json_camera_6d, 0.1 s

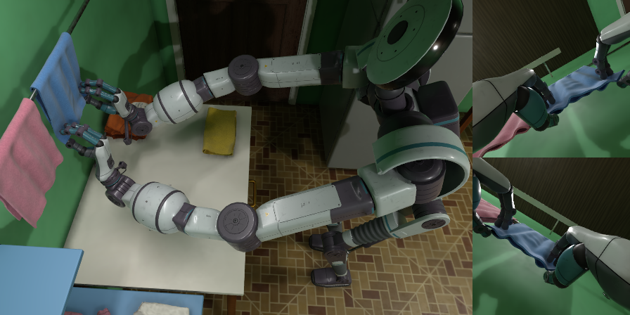R -499 -214 1149, -85 -23 -47, 52 -38 -76, 22, tips 22 34 153, 29 77 155, 6 77 154. L -501 -70 1039, -84 -46 -28, -52 56 64, 24, tips 21 -34 153, 29 -80 154, 6 -76 155. Base. Camera 1963, 1 -59 -81
{"right": {"position": [-0.499, -0.214, 1.149], "rotation": [0.002, 0.895, -0.446, 0.522, -0.381, -0.763], "gripper": 0.022, "thumb": [0.022, 0.034, 0.153], "index": [0.029, 0.077, 0.155], "middle": [0.006, 0.077, 0.154]}, "left": {"position": [-0.501, -0.070, 1.039], "rotation": [0.140, -0.688, 0.712, -0.523, 0.559, 0.643], "gripper": 0.024, "thumb": [0.021, -0.034, 0.153], "index": [0.029, -0.080, 0.154], "middle": [0.006, -0.076, 0.155]}, "base": [0.000, 0.000, 0.000]}

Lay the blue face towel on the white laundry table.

{"right": {"position": [-0.499, -0.214, 1.149], "rotation": [0.002, 0.895, -0.446, 0.522, -0.381, -0.763], "gripper": 0.013, "thumb": [0.022, 0.039, 0.153], "index": [0.029, 0.072, 0.155], "middle": [0.006, 0.072, 0.154]}, "left": {"position": [-0.500, -0.070, 1.039], "rotation": [0.140, -0.688, 0.712, -0.523, 0.559, 0.643], "gripper": 0.016, "thumb": [0.021, -0.038, 0.153], "index": [0.029, -0.076, 0.154], "middle": [0.006, -0.071, 0.155]}, "base": [0.000, 0.000, 0.000]}
